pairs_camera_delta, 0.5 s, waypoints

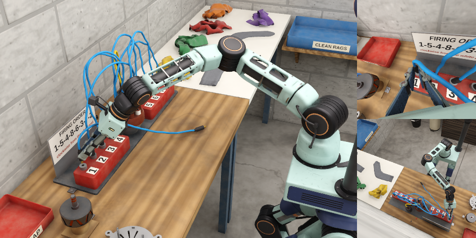R -299 105 1275, -64 67 39, -10 -57 81, 13. Base. Camera 924, -2 -83 -56

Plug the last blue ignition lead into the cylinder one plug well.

position x=+0 y=+3 z=+2 rotation rx=+0.0 ry=+0.1 rz=-0.1 grip=-13
